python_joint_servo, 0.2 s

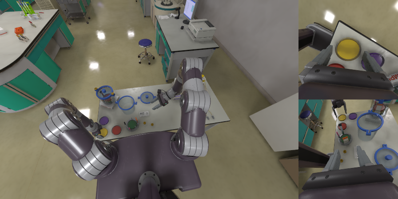R joints 14 55 14 102 64 53 11, 404 -107 237, -7 75 -65, 100 9 0, 52. L joints 36 60 44 77 -34 -1 -75, 316 374 44, 1 -1 -100, 95 31 1, 94. Torso joints 957. Base. Camera 12 -10 968, 52 -9 -85, -16 -99 0
right.servo_j([0.237, 0.965, 0.238, 1.780, 1.123, 0.921, 0.188])
right.gripper.move(0.052)
left.servo_j([0.636, 1.039, 0.770, 1.346, -0.592, -0.022, -1.303])
left.gripper.move(0.094)
torso.move(0.957)
base.move(0.000, 0.000, 0.000)

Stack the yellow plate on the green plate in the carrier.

left.servo_j([0.635, 1.035, 0.779, 1.338, -0.590, -0.020, -1.303])
